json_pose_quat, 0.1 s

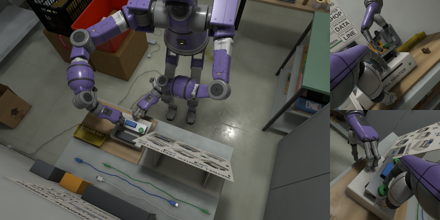R 525 -240 110, 0 0 -100, 6 100 0, 19, tips 15 23 124, 15 71 126, 6 43 74, -10 40 66. L 447 -152 52, 45 -26 -85, -73 43 -52, 60, tips 15 -10 124, 24 -85 125, 7 -84 125, -10 -40 66. Base. Camera 887 151 1086, -43 -15 -89, -22 97 -6
{"right": {"position": [0.525, -0.240, 0.110], "rotation": [0.001, -0.032, -0.999, 0.002], "gripper": 0.019, "thumb": [0.015, 0.023, 0.124], "index": [0.015, 0.071, 0.126], "middle": [0.006, 0.043, 0.074], "ring": [-0.010, 0.040, 0.066]}, "left": {"position": [0.447, -0.152, 0.052], "rotation": [0.137, -0.477, 0.836, -0.236], "gripper": 0.060, "thumb": [0.015, -0.010, 0.124], "index": [0.024, -0.085, 0.125], "middle": [0.007, -0.084, 0.125], "ring": [-0.010, -0.040, 0.066]}, "base": [0.000, 0.000, 0.000]}

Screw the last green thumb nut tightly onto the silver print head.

{"right": {"rotation": [0.000, 0.185, -0.983, 0.002], "thumb": [0.016, 0.024, 0.124], "middle": [0.006, 0.044, 0.074]}, "left": {"middle": [0.007, -0.084, 0.126]}}
